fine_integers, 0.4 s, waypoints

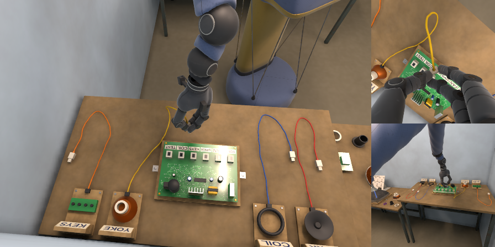R 446 -908 142, 8 -20 -98, -2 98 -20, 0, tips 0 -12 175, 15 19 179, -15 -4 172. Base. Camera 770 -1082 855, -42 21 -89, 48 88 -2
44643,-90836,14176,-361,30432,-3081,0,0,-1223,17468,1517,1859,17907,-1517,-424,17175,0,0,0

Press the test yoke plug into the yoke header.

47650,-85964,13992,-2768,32225,-3529,0,0,167,16864,1517,-654,16809,-1517,-466,17125,-10,-18,-10
